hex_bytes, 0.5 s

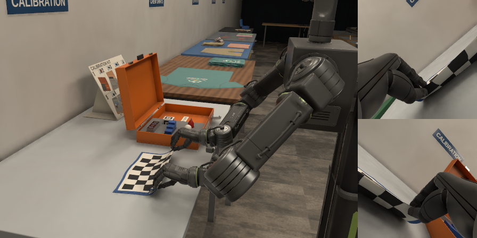R -4 547 1266, -67 73 16, -71 -69 17, 0, tips 12 26 104, 15 37 104, 4 37 104, -11 38 103, -23 40 92. L -49 564 1007, -68 71 16, 69 70 -16, 0, tips 13 -25 104, 19 -37 104, 4 -37 105, -11 -38 102, -23 -40 92. Base. Camera 1402, 1 32 95, 100 -4 0

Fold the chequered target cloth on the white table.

8036CE8107D080B80BE967F375882D8089008407F18DC82D7F28AE8077F28D08087F88458028098017FEB6B7F18E183E8196AD84F7F86CE81E7FE72F80180173A806800800800
